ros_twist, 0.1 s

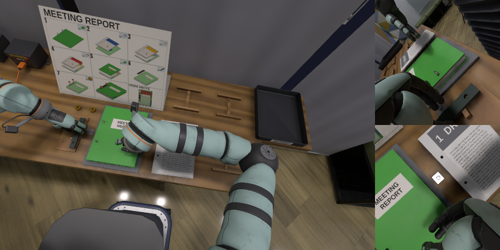R 379 27 101, 2 82 -58, 0 -58 -82, 15, tips 13 26 104, 18 53 105, 3 53 105. L 421 218 37, 0 0 -100, -2 100 0, 27, tips 13 -20 104, 18 -60 105, 3 -60 105. Base. Camera 212 -136 679, 43 -5 -90, 12 -99 12

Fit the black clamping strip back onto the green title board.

right_twist: {linear: {x: 0.000, y: 0.000, z: 0.000}, angular: {x: 0.00, y: 0.00, z: 0.00}}
right_gripper: {position: 0.015}
right_thumb: {thumb_x: 0.000, thumb_y: 0.000, thumb_z: 0.000}
right_index: {index_x: 0.000, index_y: 0.000, index_z: 0.000}
right_middle: {middle_x: 0.000, middle_y: 0.000, middle_z: 0.000}
left_twist: {linear: {x: -0.002, y: -0.001, z: -0.038}, angular: {x: -0.01, y: 0.02, z: 0.06}}
left_gripper: {position: 0.029}
left_thumb: {thumb_x: 0.000, thumb_y: 0.000, thumb_z: 0.000}
left_index: {index_x: 0.000, index_y: 0.000, index_z: 0.000}
left_middle: {middle_x: 0.000, middle_y: 0.000, middle_z: 0.000}
cmd_vel: {linear: {x: 0.000, y: 0.000}, angular: {z: 0.00}}
